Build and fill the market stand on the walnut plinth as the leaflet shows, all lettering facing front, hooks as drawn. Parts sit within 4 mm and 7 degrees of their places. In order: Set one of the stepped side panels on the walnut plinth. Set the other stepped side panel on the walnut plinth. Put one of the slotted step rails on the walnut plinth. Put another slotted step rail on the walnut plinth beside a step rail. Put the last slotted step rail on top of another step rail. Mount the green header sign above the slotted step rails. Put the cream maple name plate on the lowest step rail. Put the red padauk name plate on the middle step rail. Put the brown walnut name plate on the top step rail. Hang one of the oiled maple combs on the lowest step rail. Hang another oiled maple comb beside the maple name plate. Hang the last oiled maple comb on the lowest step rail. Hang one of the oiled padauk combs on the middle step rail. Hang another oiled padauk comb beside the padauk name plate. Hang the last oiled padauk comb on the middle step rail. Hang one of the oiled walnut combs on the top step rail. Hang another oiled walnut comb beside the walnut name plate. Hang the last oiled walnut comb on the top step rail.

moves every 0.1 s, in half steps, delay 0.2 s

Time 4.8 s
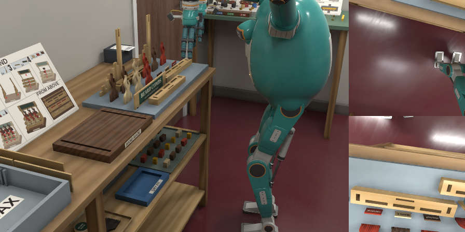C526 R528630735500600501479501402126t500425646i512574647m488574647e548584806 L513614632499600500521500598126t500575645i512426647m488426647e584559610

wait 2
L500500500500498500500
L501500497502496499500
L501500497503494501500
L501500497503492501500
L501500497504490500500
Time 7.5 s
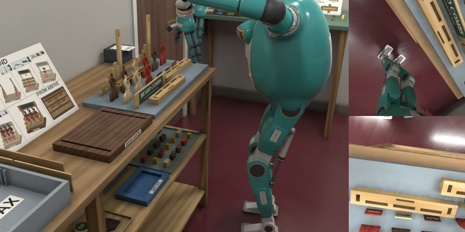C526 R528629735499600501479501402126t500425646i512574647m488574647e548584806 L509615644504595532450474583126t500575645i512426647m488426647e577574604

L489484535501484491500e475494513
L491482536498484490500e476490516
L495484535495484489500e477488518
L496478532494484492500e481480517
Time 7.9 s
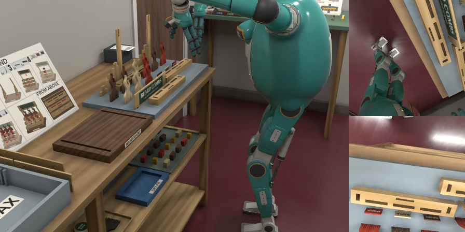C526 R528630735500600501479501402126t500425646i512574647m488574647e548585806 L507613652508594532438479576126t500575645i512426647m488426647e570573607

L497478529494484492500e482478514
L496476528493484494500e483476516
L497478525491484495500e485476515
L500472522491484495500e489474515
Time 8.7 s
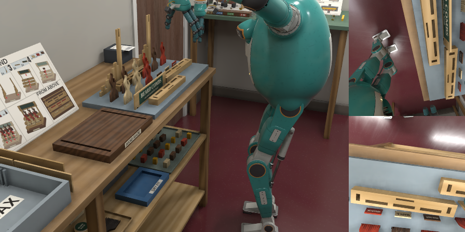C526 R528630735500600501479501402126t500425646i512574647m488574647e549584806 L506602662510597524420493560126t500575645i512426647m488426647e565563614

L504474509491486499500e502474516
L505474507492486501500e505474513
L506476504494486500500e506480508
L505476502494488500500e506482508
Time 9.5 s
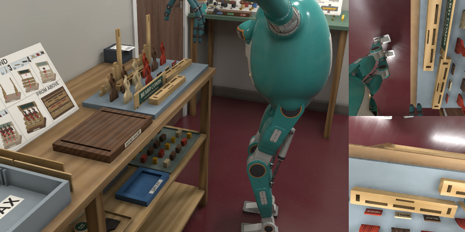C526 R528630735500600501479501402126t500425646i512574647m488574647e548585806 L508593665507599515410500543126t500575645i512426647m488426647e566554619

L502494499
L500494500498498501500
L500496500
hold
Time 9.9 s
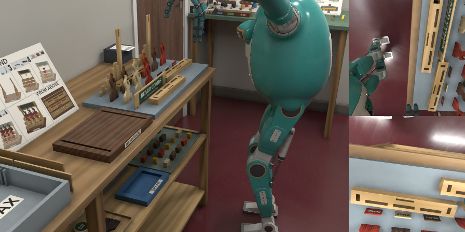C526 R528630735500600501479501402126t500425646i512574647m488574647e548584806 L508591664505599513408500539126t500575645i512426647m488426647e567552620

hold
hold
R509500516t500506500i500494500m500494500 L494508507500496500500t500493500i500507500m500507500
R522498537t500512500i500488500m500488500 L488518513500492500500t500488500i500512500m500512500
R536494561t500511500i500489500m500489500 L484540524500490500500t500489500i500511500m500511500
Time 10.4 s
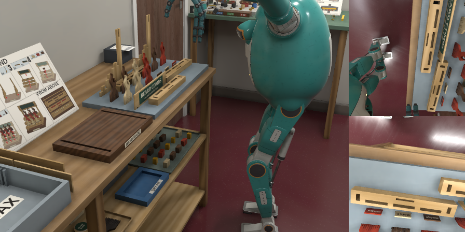C526 R528630735500600501479501402126t500425646i512573647m488573647e548585807 L508590665505599513408500539126t500575646i512426647m488426647e567552620

R545492579t500509499i500490499m500490499e528484584 L480562530500488500500t500491500i500511500m500511500
R549492588t500507500i500489500m500489500e541470594 L474576532500484500500t500493500i500511500m500511500
R553492593t500506500i500489500m500489500e548478595 L473580535500482500500t500494500i500511500m500511500e470512512
R557494596t500506500i500488500m500488500 L471584536500482500500t500494500i500511500m500511500
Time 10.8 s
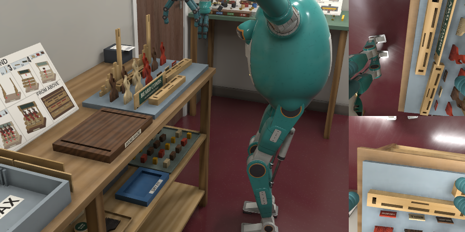C526 R536628750499600500479500402102t500439646i512559647m488559647e554582824 L504601670504599513405500531103t500561646i512441647m488441647e563552622

R556494594t500507500i500489500m500489500 L472584537500484500500t500494500i500511500m500511500
R554492594t500507500i500489500m500489500 L472582537501484502500t500493500i500511500m500511500
R554492594t500508500i500488500m500488500 L472580537501482502500t500492500i500511500m500511500
R554492594502500499500t500509500i500488500m500488500 L473574535500482500500t500491500i500512500m500512500
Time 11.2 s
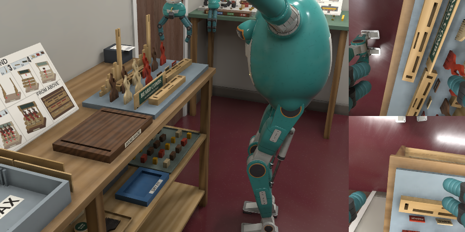C526 R549627770499600500479500402080t500447646i512545647m488545647e567581845 L498619678503599513402501518081t500553646i512455647m488455647e555555627

R554492594t500509500i500488500m500488500 L474566530500484500500t500491500i500512500m500512500e465508532
R554492594t500509500i500488500m500488500 L481550523501488502500t500491500i500512500m500512500e476504525
R556492594t500510500i500487500m500487500 L488530518501492502500t500491500i500513500m500513500
R556492594t500512500i500493500m500493500 L495514509t500489500i500511500m500511500
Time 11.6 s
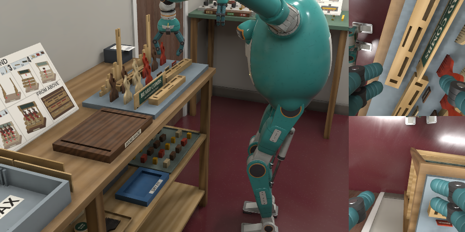C526 R561625791499600500479500402056t500457646i512531647m488531647e589580862 L492635686502599513400501505057t500543646i512469647m488469647e547557634

R554492594t500512500i500494500m500494500 Lt500488500i500506500m500506500
R554494594t500513500i500496500m500496500 Lt500487499i500504499m500504499
R556496594502500499500t500503499i500497499m500497499 Lt500493499
R558504593t500509497i500491497m500491497 Lt500494498i500506498m500506498
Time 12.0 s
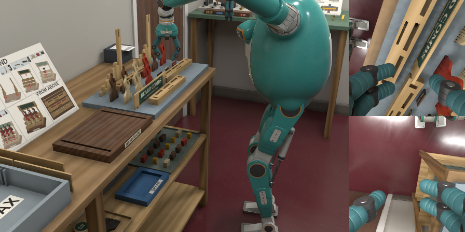C526 R573623812500600500479500402032t500471646i512521647m488521647e623575870 L491638687501599514400500503033t500530646i512480647m488480647e546558635

R560514592t500503499i500498499m500498499 Lt500497500i500501500m500501500
R562528587t500510498i500494499m500494499e637456433 Lt500496501i500499501m500499501
R561538581t500515495i500491497m500491497e608472436 Lt500497501
R558554571t500498501i500503501m500503501e582480442 Lt500493498i500505499m500505499
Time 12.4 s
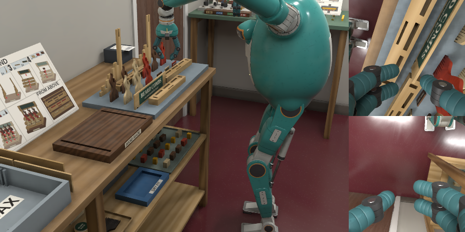C526 R586626832500600500479500402019t500479644i512515645m488515645e658564859 L491638687501599514400500503022t500522645i512483646m488483646e546558635

R556564561t500495503i500507502m500507502 Lt500499500i500499500m500499500
R545560542
R532550526
R522544517e492462475
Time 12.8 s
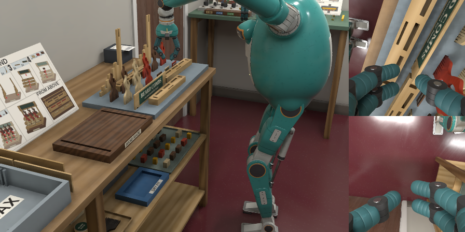C526 R599638846500600499479499402018t500481645i512516646m488516646e672561849 L491638687501599514400500503018t500518645i512484646m488484646e546558635

R522544517502500499500e468428464
R518540512e445416460
R515536509e438432471
R514536507e447458487
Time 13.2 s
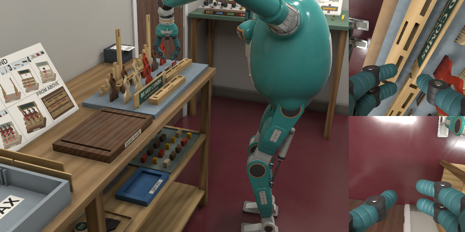C526 R604648850500600500479500402021t500480646i512518646m488518646e665548842 L491638687501599514400500503021t500519646i512482647m488482647e546558635

R514536507e455476497
R514536507e453480502
R515540505e439480504
R519550503502498499500e414482507
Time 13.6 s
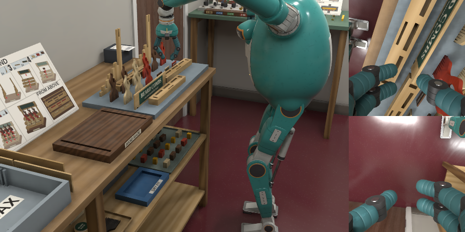C526 R607656852500600500479500402021t500480646i512518646m488518646e654541841 L491638687501599514400500503021t500519646i512481647m488481647e546558635

R523560503e398492514
R523564503e418512527
R522562502e452532541
R523562497e480546551
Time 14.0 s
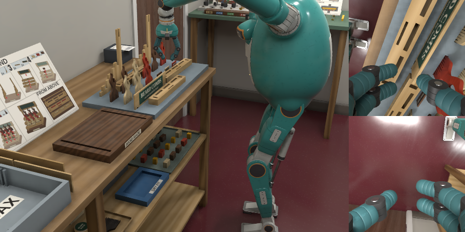C526 R611668853501600501480501402021t500480646i512518646m488518646e636540845 L491638687501599514400500503021t500519646i512481647m488481647e546558635

R523562497
R526576496
R528594495
R527604491501500502500
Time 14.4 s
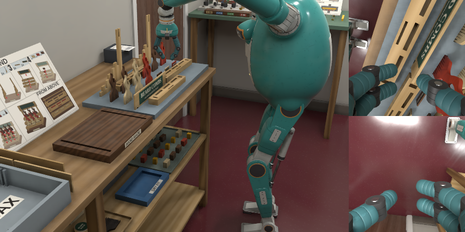C526 R617682852501600500480500402021t500480646i512518646m488518646e637554858 L491638687501599514400500503021t500519646i512481647m488481647e546557635

R526604485
R524602479
R525602477
R524602475
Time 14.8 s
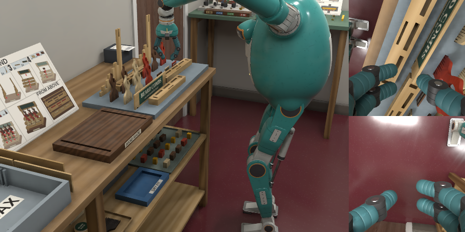C526 R622705849500600500480500402021t500480646i512518646m488518646e644580870 L491638687501599514400500503021t500519646i512481647m488481647e546557635

R523602473
R525602470
R524602469
R522602469e511606485
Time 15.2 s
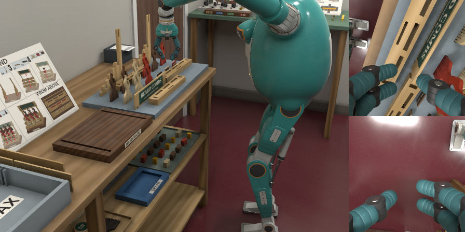C526 R628727843500600500480500402021t500480646i512518646m488518646e648606873 L491638687501599514400500503021t500519646i512481647m488481647e546557635

R523602471502502499500e512604476
R521600472
R522600469
R525598470
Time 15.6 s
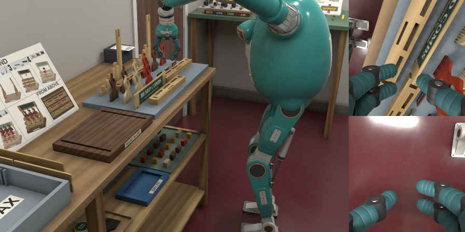C526 R633750836500600501479501402021t500480646i512518646m488518646e651629867 L491638687501599514400500503021t500519646i512481647m488481647e546557635

R520592475
R515572479
R511548485
R506524493
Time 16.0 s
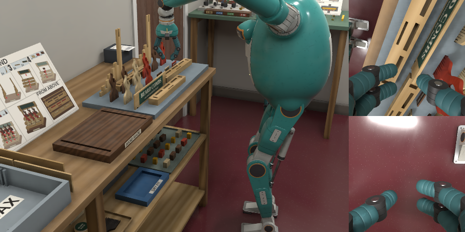C526 R637771830500600501479501402021t500480646i512518646m488518646e653646858 L491638687501599514400500503021t500519646i512481647m488481647e546557635

R503508497
hold
hold
hold
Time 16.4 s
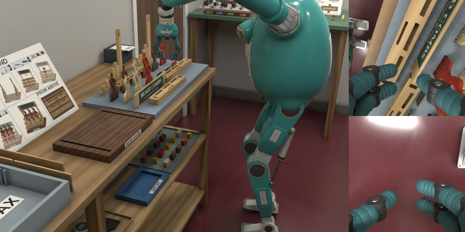C526 R638776829500600501479501402021t500480646i512518646m488518646e654649856 L491638687501599514400500503021t500519646i512481647m488481647e546557635

B501502498
B502506494
B504512488
B507517483
B509522479
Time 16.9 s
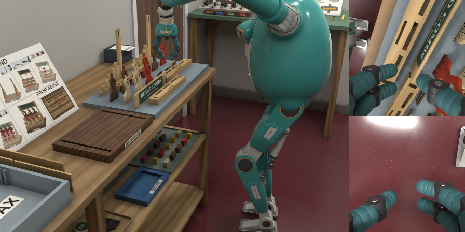C526 R638776827500600501478501402021t500480646i512518646m488518646e654649853 L490637688501599513400500504021t500519646i512481647m488481647e543557634

B511526475
B512529471
B513531468
B514533466
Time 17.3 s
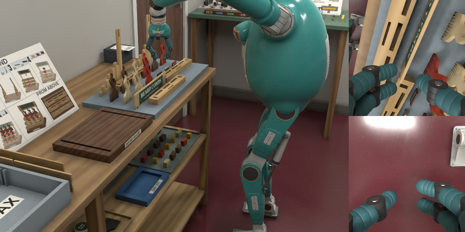C526 R638776816500600501471501404021t500480646i512518646m488518646e656649840 L480638688502599513401500511021t500519646i512481647m488481647e529557630

B515535465
B515536464
B515536464
B515535465
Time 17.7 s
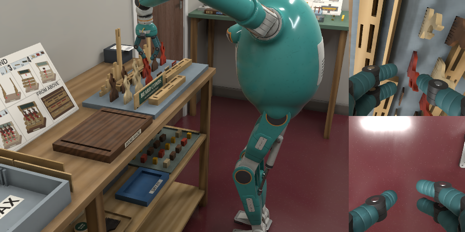C526 R637776801500600501462501408021t500480646i512518646m488518646e658649823 L467638689503599513402500521021t500519646i512481647m488481647e508557627

B514532468
B512530470
B511527473
B510523477
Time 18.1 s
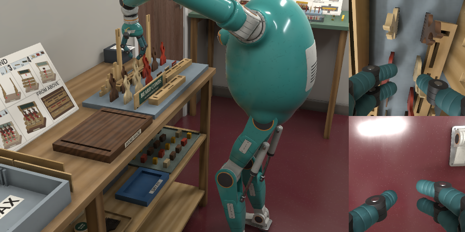C526 R635775786500600501452501412021t500480646i512518646m488518646e657649806 L453638692505599513405500531021t500519646i512481647m488481647e489557626

B508518481
B505514486
B503509491
hold
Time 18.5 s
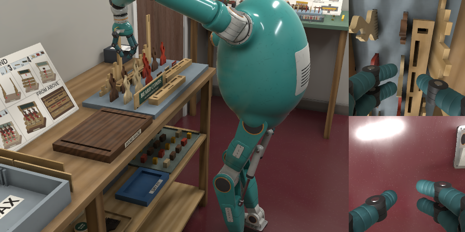C526 R632775776501600501446501416021t500480646i512518646m488518646e656649796 L445638695506599513407500538021t500519646i512481647m488481647e477557627

hold
hold
hold
hold
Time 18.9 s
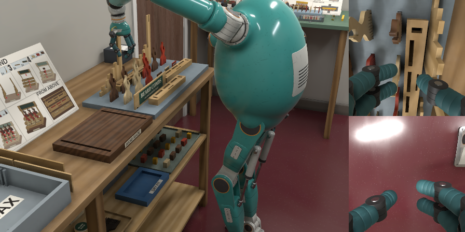C526 R632776775500600501446501416021t500480646i512518646m488518646e656649795 L444638696506599512408500539021t500519646i512481647m488481647e476557627

L486500502
L471502508
L456510514
L448516515
